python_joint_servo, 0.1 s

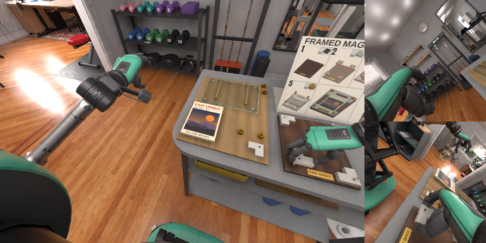R joints 34 52 -25 100 92 -86 -65, 446 -236 865, 0 1 -100, -1 100 1, 46, tips 15 15 124, 24 76 125, 6 77 125, -10 42 56, -22 42 50. L joints -3 47 8 135 5 -51 41, 524 319 1013, 66 13 -74, -74 -3 -67, 57, tips 15 -11 124, 24 -83 125, 6 -83 126, -10 -40 66, -22 -39 60. Torso joints 247. Base. Head 19 42. Camera 131 28 1296, 61 25 -75, 33 -94 -4
right.servo_j([0.587, 0.915, -0.430, 1.738, 1.613, -1.505, -1.142])
right.gripper.move(0.046)
right.move_thumb(0.015, 0.015, 0.124)
right.move_index(0.024, 0.076, 0.125)
right.move_middle(0.006, 0.077, 0.125)
right.move_ring(-0.010, 0.042, 0.056)
right.move_little(-0.022, 0.042, 0.050)
left.servo_j([-0.053, 0.824, 0.133, 2.357, 0.084, -0.887, 0.709])
left.gripper.move(0.057)
left.move_thumb(0.015, -0.011, 0.124)
left.move_index(0.024, -0.083, 0.125)
left.move_middle(0.006, -0.083, 0.126)
left.move_ring(-0.010, -0.040, 0.066)
left.move_little(-0.022, -0.039, 0.060)
torso.move(0.247)
base.move(0.000, 0.000, 0.000)
head.move(0.340, 0.739)

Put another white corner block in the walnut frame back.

right.servo_j([0.585, 0.914, -0.433, 1.730, 1.611, -1.507, -1.155])
right.gripper.move(0.032)
right.move_thumb(0.017, 0.038, 0.120)
right.move_index(0.023, 0.064, 0.123)
right.move_middle(0.006, 0.066, 0.123)
right.move_ring(-0.011, 0.042, 0.057)
right.move_little(-0.021, 0.041, 0.051)
left.move_middle(0.006, -0.084, 0.126)
head.move(0.340, 0.737)
